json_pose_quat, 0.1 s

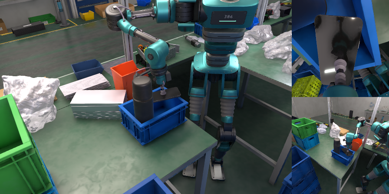R 331 -252 897, 3 15 -99, -83 -55 -11, 0. Camera 1118 -160 1447, -80 -17 -58, -17 98 -5
{"arm": {"position": [0.331, -0.252, 0.897], "rotation": [0.075, -0.880, 0.469, 0.023], "gripper": 0.000}}

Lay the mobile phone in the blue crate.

{"arm": {"position": [0.339, -0.256, 0.887], "rotation": [0.078, -0.880, 0.469, 0.022]}}
